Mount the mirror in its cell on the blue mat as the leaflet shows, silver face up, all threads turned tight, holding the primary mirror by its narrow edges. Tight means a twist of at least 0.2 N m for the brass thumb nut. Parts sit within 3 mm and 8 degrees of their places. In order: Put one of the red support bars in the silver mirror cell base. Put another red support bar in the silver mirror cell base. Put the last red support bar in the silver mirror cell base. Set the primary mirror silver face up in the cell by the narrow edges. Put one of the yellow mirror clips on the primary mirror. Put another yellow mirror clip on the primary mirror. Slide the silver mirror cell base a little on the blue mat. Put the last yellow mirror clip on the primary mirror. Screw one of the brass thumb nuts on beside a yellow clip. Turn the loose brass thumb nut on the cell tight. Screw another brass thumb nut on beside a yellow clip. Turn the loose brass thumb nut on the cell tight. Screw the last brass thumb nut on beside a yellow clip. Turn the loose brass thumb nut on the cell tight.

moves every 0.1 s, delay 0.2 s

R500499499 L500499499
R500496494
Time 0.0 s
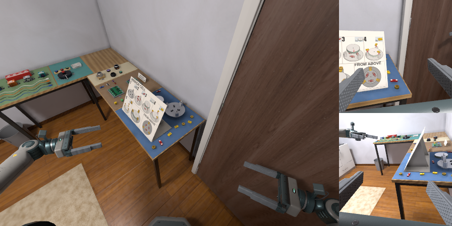C548 R576650301416521550554528579128e616632184 L415650347591516539542478412128e355615239

R500490487
R500481476
R499472466
R498464457
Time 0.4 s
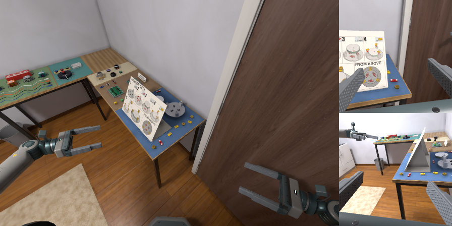C548 R576648298416521550554528579128e616630181 L415650347591516539542478412128e355615239

R498459451
R497458450 L501499499
R498460452
R498466460
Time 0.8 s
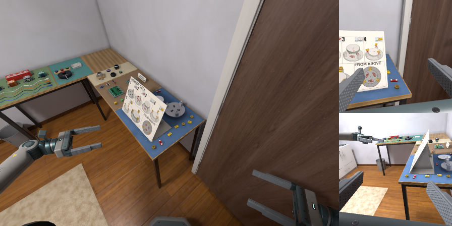C548 R575636283416522550555528579128e614620167 L415650347591516539542478412128e355615239

R499473468e483483474
R499482479e484494484
R500490488
hold
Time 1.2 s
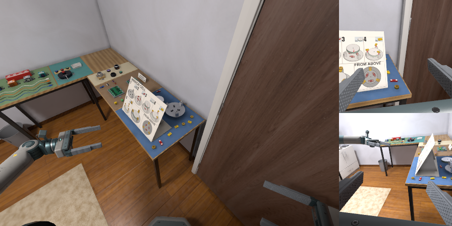C548 R575626272416521550555528579128e609613157 L415650347591516539542478412128e355615239

hold
hold
hold
R500500500
R501500499
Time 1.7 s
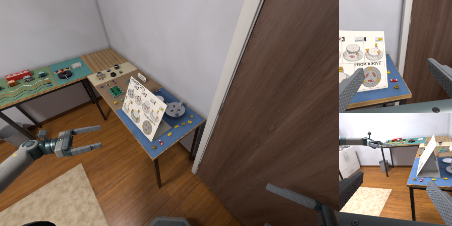C548 R574625271416521550554528579128e607613156 L415650347591516539542478412128e355615239

hold
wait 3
B500502499
B502507497
B504513493
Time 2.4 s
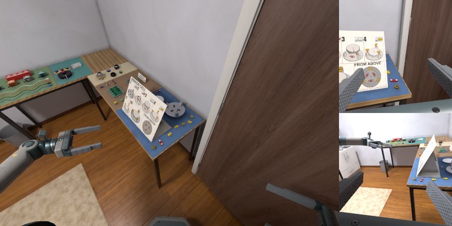C548 R575625271416521550554528579128e607613156 L415650347591516539542478412128e355615239

B506521489
B508528486
B510535483
B510542480
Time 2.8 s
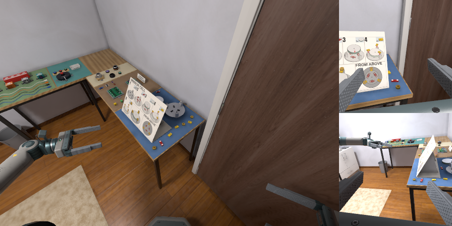C548 R574625271416521550554528579128e604613156 L414649347590516539542478412128e352615241

B511548477
B513553474
B516556471
B518560469
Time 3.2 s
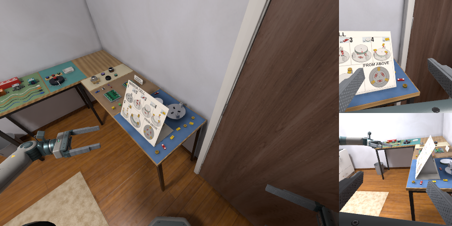C548 R571625268416521550554529579128e597612149 L411649344590517539542478412128e347614236

B521563468
B522566466
B523568464
B522570463
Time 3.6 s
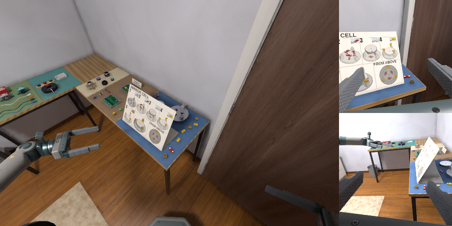C548 R572625268416521550554528579128e598612151 L412649344590516539542478412128e348614239

B522572463
B522573463
B522573463
B522572463
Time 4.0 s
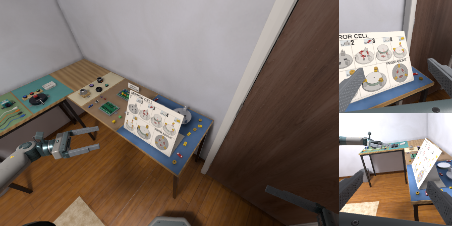C548 R572625268416521550554528579128e597612151 L412649344591516539542478412128e348614238

B521570464
B521568465
B520565467
B518562468
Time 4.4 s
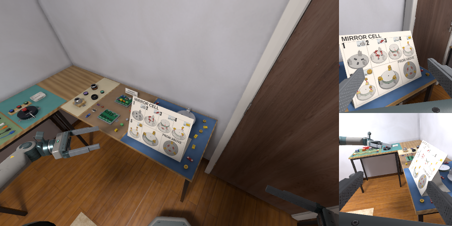C548 R572625268416521550554528579128e599612151 L412649344591516539542478412128e349614237

B515558469
B514553472
B513547476
B512541480
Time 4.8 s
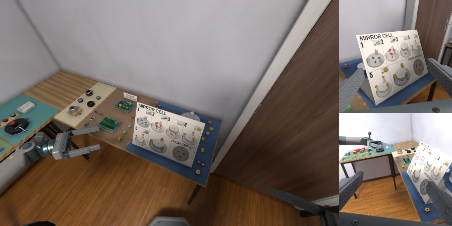C549 R575624264416522550554528579128e602611144 L415650340591516539542477412128e353613229

B510535483
B509530486
B507523488
B505516492
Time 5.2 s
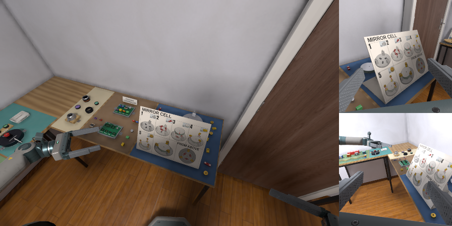C548 R575625265416521550554528579128e603611146 L415650341591516539542478412128e353613230

B503509495
hold
hold
hold
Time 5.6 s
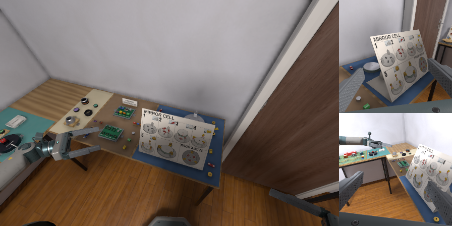C549 R575625264416521550554528579128e605611145 L415649340591516539542478412128e355613229

hold
hold
hold
hold
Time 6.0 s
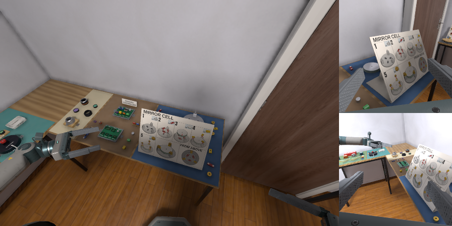C548 R574625264416521550554528579128e603611146 L415649341591516539542478412128e354613229

hold
hold
R501501498 L501499498 B502501500
B511505500
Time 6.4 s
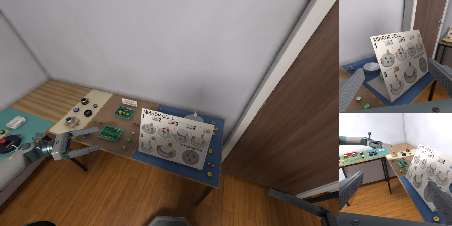C548 R574625264416521550554528579128e604611146 L415649341591516539542478412128e354613229

B524512499
B537519499
B546524499
B553527499
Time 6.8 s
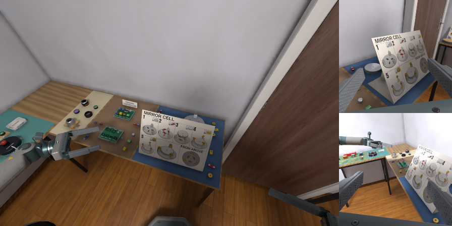C548 R574625266416520550554528579128e602612151 L414649342590516539542478412128e352614234

B555528498
B554527498
B550526499
B543522499
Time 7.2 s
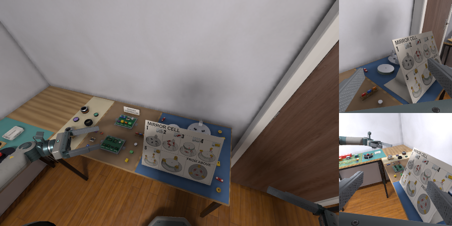C548 R572625268416520550554528579128e600612154 L412648344590517539542478412128e349614238

R499500498 L499501498 B532517500
B518510500
hold
hold
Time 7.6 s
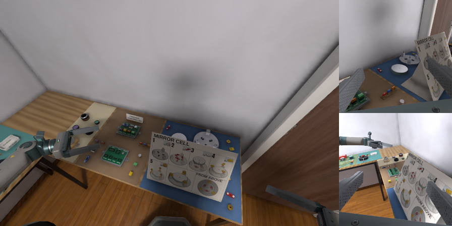C548 R575624269416521550554528579128e609612154 L415650345591515539542477412128e357614237

hold
hold
hold
hold
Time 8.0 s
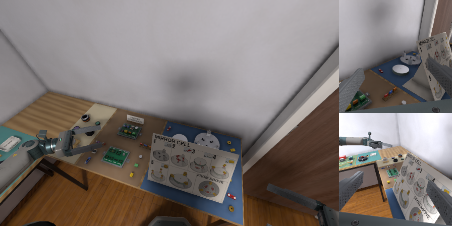C547 R574625271416520550554528579128e606613156 L415649347591516539542478412128e354615240

hold
hold
hold
R501501499 L501500499
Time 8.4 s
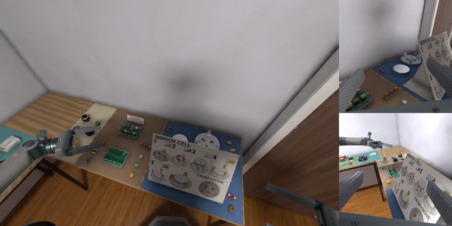C548 R575625271416521550554528579128e608613155 L415650347591516539542478412128e356615239

R501507500e500507500 L501506500e500507500
R500516500e500516500 L500516500e500516500
R500525500e499525500 L500525500e501525500
R500531499e499529500 L500530499e502530500
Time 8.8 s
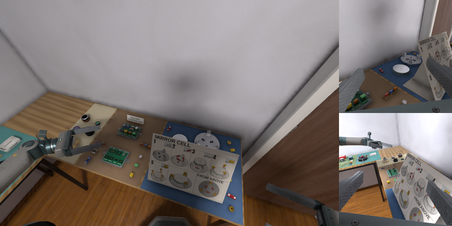C548 R575625271416521550554528579128e607614156 L415650347591516539542478412128e355616239

R501532499e499530500 L501531499e502531501
R501529499e500529500 L501528499e500529500
R501520499e502524500 L501520500e498523500
hold
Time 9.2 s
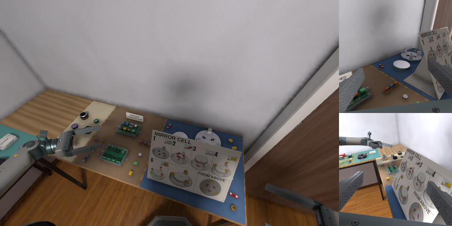C548 R575626271416521550554528579128e607615156 L415651347591516539542478412128e356617239

hold
hold
hold
hold
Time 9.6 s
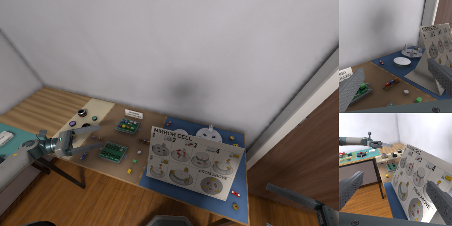C548 R575625271416521550554528579128e608613156 L415649347591516539542478412128e355615239

R500500501
R499500502501499500500
R497500503501498500500
R495500505501497501500
R493499507502497501500
R491498509502496501500
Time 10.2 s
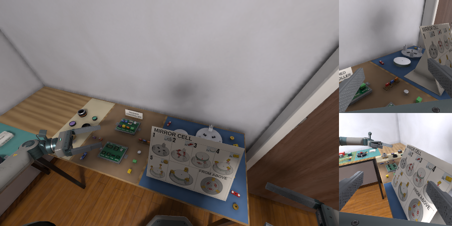C548 R574625272415520549553527580128e609614157 L415650347591516539542478412128e355615239

R489498510503495501500
R487498511503494501500
R486497512503493501500e517510522
R484497513503492500500e520510525
